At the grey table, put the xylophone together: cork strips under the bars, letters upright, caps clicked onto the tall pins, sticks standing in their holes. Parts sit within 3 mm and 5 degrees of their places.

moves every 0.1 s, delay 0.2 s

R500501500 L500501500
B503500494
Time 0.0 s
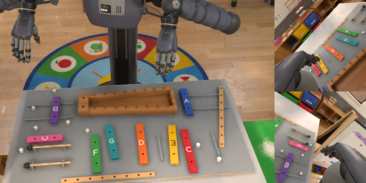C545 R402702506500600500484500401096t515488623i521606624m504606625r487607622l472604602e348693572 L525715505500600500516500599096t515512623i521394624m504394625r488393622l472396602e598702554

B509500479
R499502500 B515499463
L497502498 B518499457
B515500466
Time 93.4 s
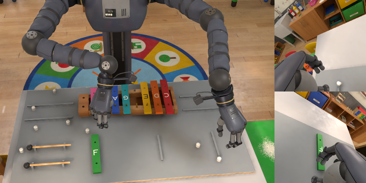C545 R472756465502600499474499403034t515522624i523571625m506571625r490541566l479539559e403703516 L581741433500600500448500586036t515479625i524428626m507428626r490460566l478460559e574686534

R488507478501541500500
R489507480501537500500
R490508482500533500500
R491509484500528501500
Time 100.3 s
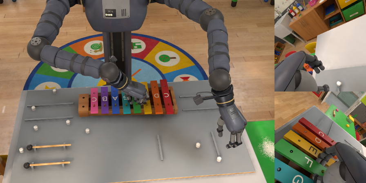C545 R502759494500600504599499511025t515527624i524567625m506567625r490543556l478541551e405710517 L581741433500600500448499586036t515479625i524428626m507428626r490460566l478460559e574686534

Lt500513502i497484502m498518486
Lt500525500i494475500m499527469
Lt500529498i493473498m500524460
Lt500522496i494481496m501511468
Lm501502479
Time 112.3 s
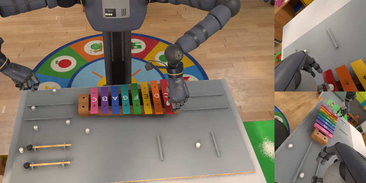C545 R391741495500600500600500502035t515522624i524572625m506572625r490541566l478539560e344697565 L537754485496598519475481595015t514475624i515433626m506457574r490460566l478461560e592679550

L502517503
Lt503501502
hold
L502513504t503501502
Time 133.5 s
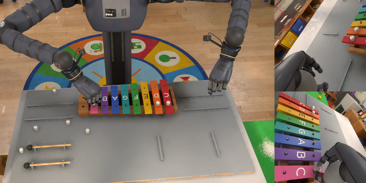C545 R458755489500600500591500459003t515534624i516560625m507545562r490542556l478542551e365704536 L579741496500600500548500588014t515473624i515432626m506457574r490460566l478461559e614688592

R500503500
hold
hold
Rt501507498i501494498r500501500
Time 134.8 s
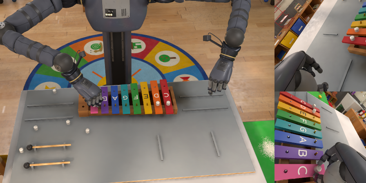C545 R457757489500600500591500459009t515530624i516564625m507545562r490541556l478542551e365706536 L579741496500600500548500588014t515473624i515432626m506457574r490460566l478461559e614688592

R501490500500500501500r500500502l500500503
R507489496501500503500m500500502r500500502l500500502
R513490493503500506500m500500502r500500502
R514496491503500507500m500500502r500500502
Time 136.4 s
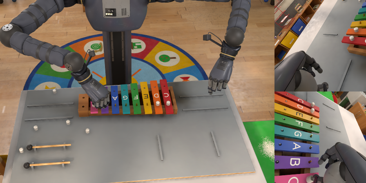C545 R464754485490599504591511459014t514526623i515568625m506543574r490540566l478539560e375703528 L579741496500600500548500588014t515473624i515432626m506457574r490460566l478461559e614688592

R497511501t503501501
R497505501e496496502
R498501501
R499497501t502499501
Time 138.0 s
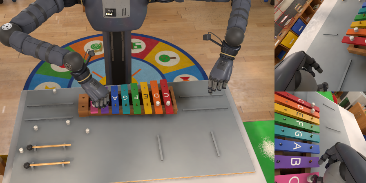C545 R463754486490599504591511459016t515524624i515568625m506543574r490540566l478539560e375702528 L579741496500600500548500588014t515473624i515432626m506457574r490460566l478461559e614688592

Rt500504501
hold
R497517500t500505500
R497512500t500505500
R497506500
R498501500
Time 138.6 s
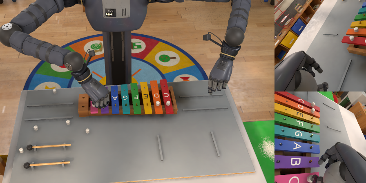C545 R463754485490599505590511459015t515525624i515568625m506543574r490540566l478539560e375702528 L579741496500600500548500588014t515473624i515432626m506457574r490460566l478461559e614688592

R499497500t500503500
R494495504498500496500
R487496509496500493500t500499500
R485503510496500493500t500497500
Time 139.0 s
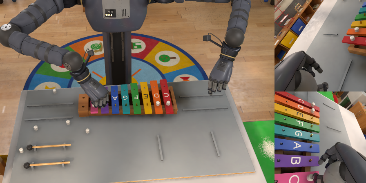C545 R463753485491599505591511459011t515529624i515568625m506543574r490540566l478539560e374702528 L579741495500600500548500588014t515473624i515432626m506457574r490460566l478461559e614688592

R489509507497500494500
R495513503
R499514500
R500510500
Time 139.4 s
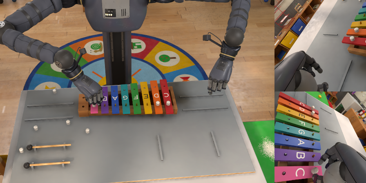C545 R458754489500600500591500459014t515527624i515568625m506543574r490540566l478539560e366704535 L579741496500600500548500588014t515473624i515432626m506457574r490460566l478461559e614688592

R500505500
hold
hold
R500501500t500504500i500498501
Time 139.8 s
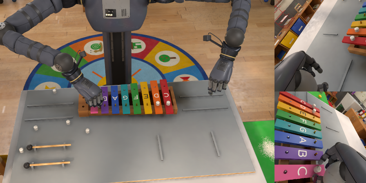C545 R458757489500600500591500459014t515526624i515568625m506543574r490540566l478539560e366706535 L579741496500600500548500588014t515473624i515432626m506457574r490460566l478461559e614688592

Rt500506500i500497501
Ri500496500
Rt500505500i501493500
Rt500504500i501493500
Rt500504500
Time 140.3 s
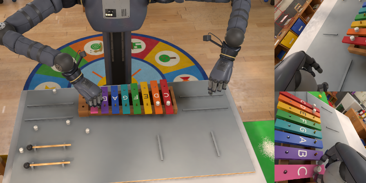C545 R458757489500600500591500459009t515530624i515566626m506543574r490540566l478539560e366706535 L579741496500600500548500588014t515473624i515432626m506457574r490460566l478461559e614688592

Rt500502499i500498499
Rt500503499i500497499m500500499r500500499l501500499
Rm500500498r500500498l501500498
R500500500t500504499i500496499m500500497r500500497
R500498500r500501498l500501498
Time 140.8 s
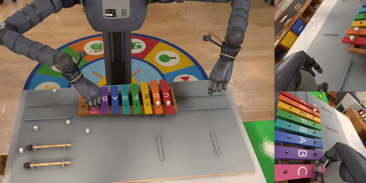C545 R458757489500600500591500459004t515533625i516560626m506543574r490540566l478539560e366706535 L579741496500600500548500588014t515473624i515432626m506457574r490460566l478461559e614688592

hold
hold
hold
R495492498t500502499i500498499
R487486496500499500500t500501500i500499500
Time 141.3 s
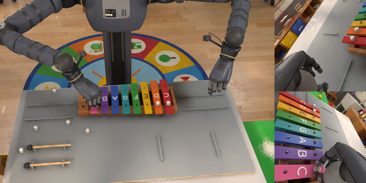C545 R458757489500600500591500459004t515533625i515560626m506543571r490541563l479540557e366706535 L579741496500600500548500588014t515473624i515432626m506457574r490460566l478461559e614688592

R469490490500498500500t500498500i500501500
R452501484501498500500t500493500i499507500m500500501r500500501l500500501e481495519
R440509480501498500500t500492500i499508500m500500502r500500502e480498522
R437512478500497500500m500500502l500500502e483499520
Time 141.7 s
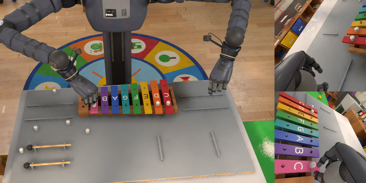C545 R452752486500600500592500460002t515534624i516560626m506543571r490541563l479540557e363704538 L579741496500600500548500588014t515473624i515432626m506457574r490460566l478461559e614688592

R437514478500496500500i500503500m500500502r500500502
R437513478500497500500
R438514479500497500500l500499501
R442515481500497501500
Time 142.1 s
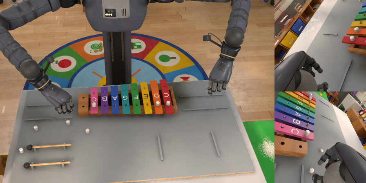C545 R426756477500600501593500464013t515527624i515567626m506543573r490541565l478540559e355704546 L579741496500600500548500588014t515473624i515432626m506457574r490460566l478461559e614688592

R456516485
R473514490500498501500
R488510496
R497504499
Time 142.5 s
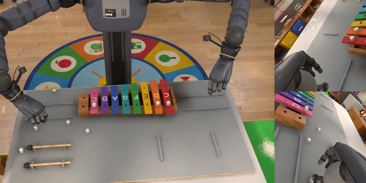C545 R402762469500600501594500467014t515526624i515567625m507543574r490541566l478539560e355707548 L579741496500600500548500588014t515473624i515432626m506457574r490460566l478461559e614688592

R500501500
hold
R500502500
R501509500e500498500
R501516500499501499500
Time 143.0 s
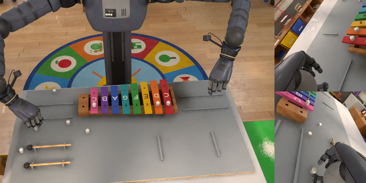C545 R399764468500600501595501468014t515526624i515567625m507543574r490541566l478539560e355708547 L579741496500600500548500588014t515473624i515432626m506457574r490460566l478461559e614688592

R500516500
R500512500500500500500
R500506500
hold
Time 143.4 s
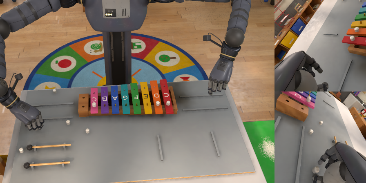C545 R399769468500600500594500467014t515526624i515567625m507543574r490541566l478539560e356709547 L579741496500600500548500588014t515473624i515432626m506457574r490460566l478461559e614688592

hold
hold
hold
hold
R499501500
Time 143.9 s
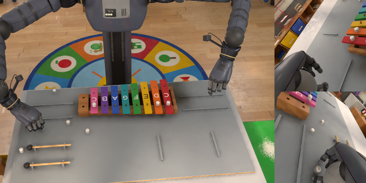C545 R399770468500600500595500468014t515526624i515567625m507543574r490541566l478539560e356709547 L579741496500600500548500588014t515473624i515432626m506457574r490460566l478461559e614688592

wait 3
Rt500508500i500495500
Rt500510500
Rt500504500i500494500
Rt500504500i501494500
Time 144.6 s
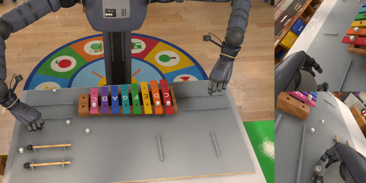C545 R399770468500600500595500468013t515527624i515567626m507543574r490541566l478539560e356709547 L579741496500600500548500588014t515473624i515432626m506457574r490460566l478461559e614688592

Rt500503500i501494500
Rt501504499i501495498
R500502500t501508498i501491497m500500497r500500497l501500497
Rt501510496i501490496
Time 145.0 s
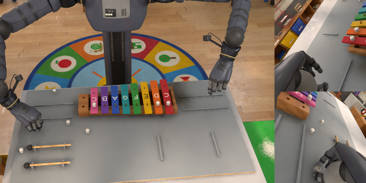C545 R399770468500600500595500468004t515533625i516562626m507543574r490541566l478539560e356709547 L579741496500600500548500588014t515473624i515432626m506457574r490460566l478461559e614688592

R502496500t501511497m500500497r500500497
R504485501m500500497r500500497l501501497
R516478505t500507498i501494498m500500497
R536478511t500504499i500497499m500500497r500500497
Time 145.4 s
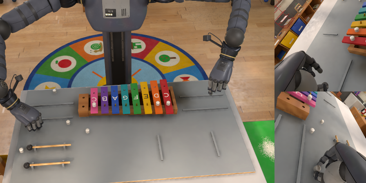C545 R399770468500600501595500468002t515535624i516560625m507543571r490541563l479539557e356709547 L579741496500600500548500588014t515473624i515432626m506457574r490460566l478461559e614688592

R552481515m500500497r500501498l500501498e500490497
R560483517l500500499
R563485519i501495499m500500499
R564486519
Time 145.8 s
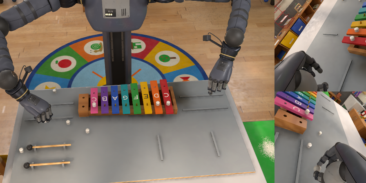C545 R412761472500600500595500468003t515534624i515561625m507544568r490541560l479540554e355706547 L579741496500600500548500588014t515473624i515432626m506457574r490460566l478461559e614688592

R563486519e515494481
R563485519e520493477
R563487518e524494475
R562490518e529495473
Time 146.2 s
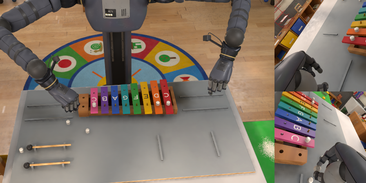C545 R439754480500600500595501468003t515534624i516561626m507544567r490541559l479540554e360704541 L579741496500600500548500588014t515473624i515432626m506457574r490460566l478461559e614688592

R551498515e526499478
R533509510e519504486
R516513505e509504494
R505509502
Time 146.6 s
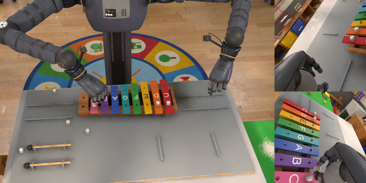C545 R464750488499600500595501468003t515534624i516561626m507544567r490541559l479540554e371702530 L579741496500600500548500588014t515473624i515432626m506457574r490460566l478461559e614688592

hold
hold
hold
R499505500
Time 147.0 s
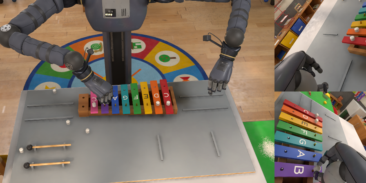C545 R469753489500600501595500468003t515534624i516561626m507544567r490541559l479540554e374704529 L579741496500600500548500588014t515473624i515432626m506457574r490460566l478461559e614688592

R499509500
R499511500
R500509500
R500505500
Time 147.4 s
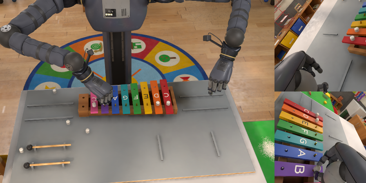C545 R468754489500600501595500468003t515534624i516561626m507544567r490541559l479540554e373705529 L579741496500600500548500588014t515473624i515432626m506457574r490460566l478461559e614688592

hold
Rt501505499i500496499m500500501r500500501l500500501
hold
Rt501504499i500497499
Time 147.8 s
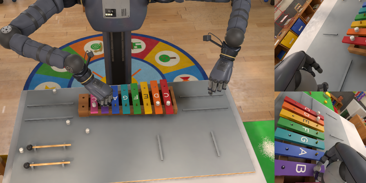C545 R468757489500600500595500468003t515534624i516561626m507544567r490541559l479540554e374706529 L579741496500600500548500588014t515473624i515432626m506457574r490460566l478461559e614688592

Rt500501500i500499500r500500499l500500499
Rt500499500i501500500m500500499
Rt500497500i500502500
Rt500496500i500503500
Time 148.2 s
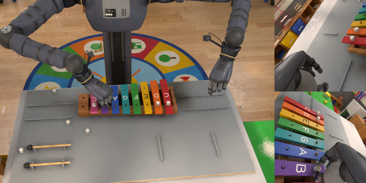C545 R468757489500600501595500468003t515534624i515561626m507544567r490541560l479540554e374706529 L579741496500600500548500588014t515473624i515432626m506457574r490460566l478461559e614688592

Rt500495500i500504500
Rt500494500i500504500m500500502r500500502l501499502
Rt500496500m500500505l501498503
Ri499502500
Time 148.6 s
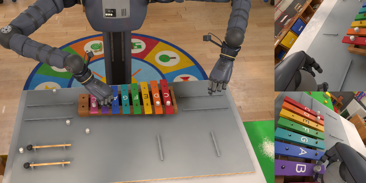C545 R468757489500600500595500468007t515531624i516564626m507544567r490541559l478540553e374706529 L579741496500600500548500588014t515473624i515432626m506457574r490460566l478461559e614688592

Rm499500505r500500502l500500502
Rm499500502l500500502
R500496500500502500500m499500502r499500502
R501490500500505500500m500500502r499500502l500500502
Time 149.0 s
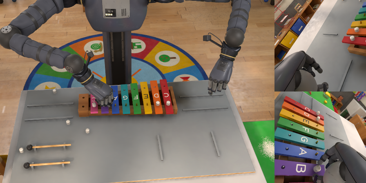C545 R468757489500600501595500468014t515527624i515567626m507543572r491541562l479538556e374706529 L579741496500600500548500588014t515473624i515432626m506457574r490460566l478461559e614688592

R507488497501506503500
R512490494502506506500r500500502
R514496492502504507500l500501501
R513501492502502506500
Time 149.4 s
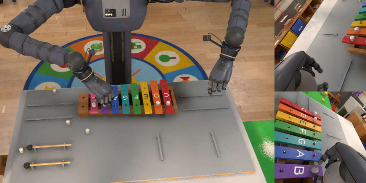C545 R469754489500600501593501463014t515527624i515568626m506543574r490541564l479538558e375704528 L579741496500600500548500588014t515473624i515432626m506457574r490460566l478461559e614688592

R507505496r500499501
R502506499
R499508500500500500500
R499510500
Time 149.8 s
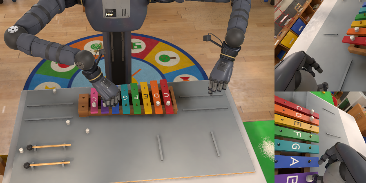C545 R474752486491599504591510459014t515527624i515568626m506543574r490541565l478539560e383702523 L579741496500600500548500588014t515473624i515432626m506457574r490460566l478461559e614688592

R500514500
R499517501
R498517501
hold
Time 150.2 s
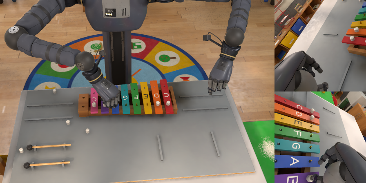C545 R474754486491599504591510459014t515526624i515568626m506543574r490540566l478539560e383702523 L579741496500600500548500588014t515473624i515432626m506457574r490460566l478461559e614688592

R498517500t501501500
hold
R497516500t502502501
R497510500
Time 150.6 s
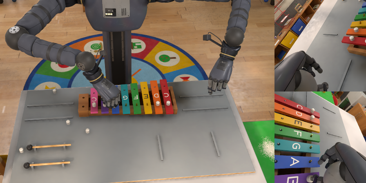C545 R474754486490599504590511459015t514525624i515568626m506543574r490540566l478539560e383703523 L579741496500600500548500588014t515473624i515432626m506457574r490460566l478461559e614688592

R497504500t502503501e497496501
R498500500
R498496502
R492495506498500495500
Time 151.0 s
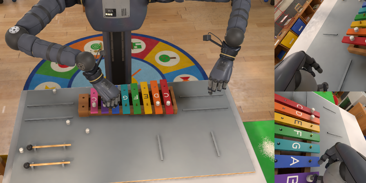C545 R474754486489599505590511459014t515527625i515568626m506543574r490540566l478539560e383702523 L579741496500600500548500588014t515473624i515432626m506457574r490460566l478461559e614688592

R486497509496500492500t499499500
R486504509496500493500
R490509506498500495500
R495513503
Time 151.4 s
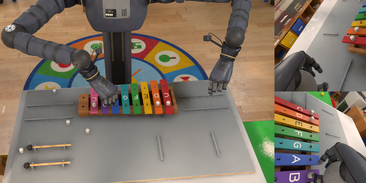C545 R471752487495600502591505459013t516528625i515568626m506543574r490540566l478539560e377702526 L579741496500600500548500588014t515473624i515432626m506457574r490460566l478461559e614688592

R499513501
R500509501
R500504500
hold
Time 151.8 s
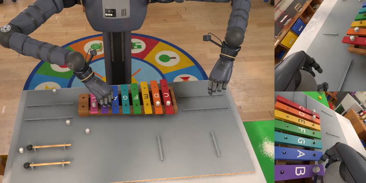C545 R469756489500600500591500459014t515527625i515568626m506543574r490540566l478539560e373705529 L579741496500600500548500588014t515473624i515432626m506457574r490460566l478461559e614688592

hold
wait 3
R501501500
hold
hold
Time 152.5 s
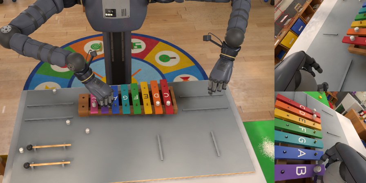C545 R469757489500600500591500459014t515527625i515568626m506543574r490540566l478539560e373705529 L579741496500600500548500588014t515473624i515432626m506457574r490460566l478461559e614688592

hold
Rt500506500i501493500
hold
Rt500506500i501493500
Rt500506500i500493500
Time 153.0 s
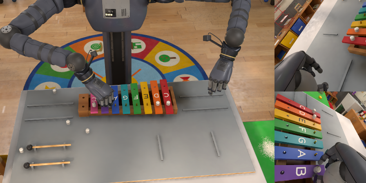C545 R469757489500600500591500459012t515528625i515567626m506543574r490540566l478539560e373705529 L579741496500600500548500588014t515473624i515432626m506457574r490460566l478461559e614688592

Rt500503499i500497499
Rt500503498i500497498m500500498r500500498l501500499
R500500500m500500497l501500498
R500499500t500503499i500498499r500500497
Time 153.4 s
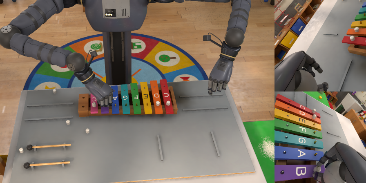C545 R469757489500600500591500459004t515533625i516560626m506543574r490540566l478539560e373705529 L579741496500600500548500588014t515473624i515432626m506457574r490460566l478461559e614688592

R500498500m500500498r500501498l500500498
Rm500500498
hold
hold
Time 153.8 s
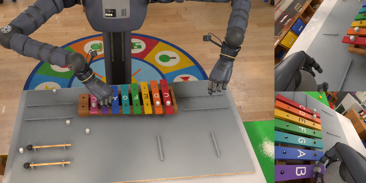C545 R469756489500600500591500459004t515532624i516560625m506544572r490540563l479539558e373705529 L579741496500600500548500588014t515473624i515432626m506457574r490460566l478461559e614688592

R497489499
R492481498500499500500t500501500i500499500
R476486493500498500500t500498500i500501500
R460499487500497500500t500492500i499508500m500500502r500500502l500500501
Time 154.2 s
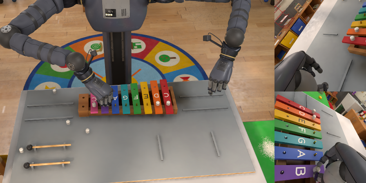C545 R469755489500600500591500459004t515533624i516560625m506544570r490541563l479539557e373704529 L579741495500600500548500588014t515473624i515432626m506457574r490460566l478461559e614688592

R448511483500497500500i499508500l500500502
R445519481500496500500m500500502r500500502e478503521
R446524482500496500500m500500502r500500502e482504519
R450524483500496500500m500500502l501500501e487505515
